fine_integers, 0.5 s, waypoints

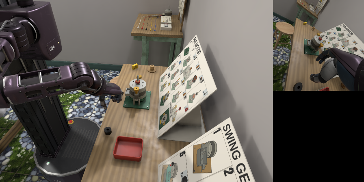R 449 -257 127, 1 1 -100, 62 79 1, 42, tips 13 12 104, 20 66 105, 5 67 105, -8 34 56, -18 32 50. Base. Camera 603 -724 578, -10 77 -63, 99 13 0
44885,-25722,12728,10223,29643,144,4166,1279,1217,10428,1992,6622,10504,495,6663,10522,-826,3407,5568,-1794,3248,4991,0,0,0

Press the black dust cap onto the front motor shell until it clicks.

43181,-29683,5932,8162,30276,-74,4150,1306,1213,10423,1989,6626,10502,493,6667,10519,-827,3406,5579,-1748,3259,4917,12,2,2
